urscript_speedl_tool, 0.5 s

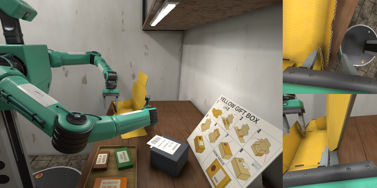R -6 400 859, -24 34 91, 96 -3 27, 2. L -207 413 980, 0 95 -32, -97 -8 -25, 65. Base. Camera 1277, 0 31 95, 100 0 0

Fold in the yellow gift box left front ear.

speedl(in_tool([0.000, 0.000, 0.000, 0.00, 0.00, 0.00]), a=5) # right
rq_move(255) # right
speedl(in_tool([-0.042, -0.051, -0.015, 0.08, 0.10, 0.03]), a=5) # left
rq_move(106) # left
set_base([0.000, 0.000, 0.000])
